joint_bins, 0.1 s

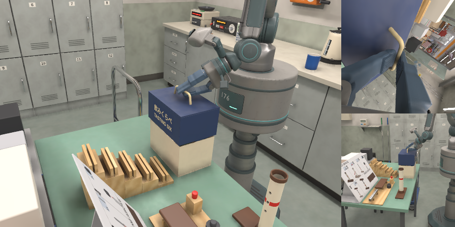R joints -32 28 140 69 -51 63, 502 79 268, 72 -41 -55, 58 -6 81, 7. Torso joints 240. Base. Camera 1034 752 628, -52 -72 -46, -82 58 3

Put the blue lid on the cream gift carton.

128 130 128 126 128 131 0 128 128 128 128
